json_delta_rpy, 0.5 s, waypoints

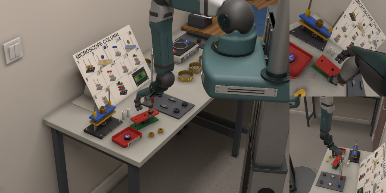R 386 -297 70, 0 0 -100, 72 -70 0, 58, tips 15 10 124, 24 83 126, 7 83 126. Base. Camera 172 1423 1220, 10 -84 -53, -99 -12 0

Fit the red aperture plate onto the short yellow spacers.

{"arm": {"position": {"x": -2.7, "y": 1.1, "z": -18.4}, "rotation": {"roll": -0.1, "pitch": 0.5, "yaw": 0.5}, "thumb": {"thumb_x": 0.1, "thumb_y": -0.5, "thumb_z": 0.1}, "middle": {"middle_x": 0.0, "middle_y": 0.1, "middle_z": 0.0}}}
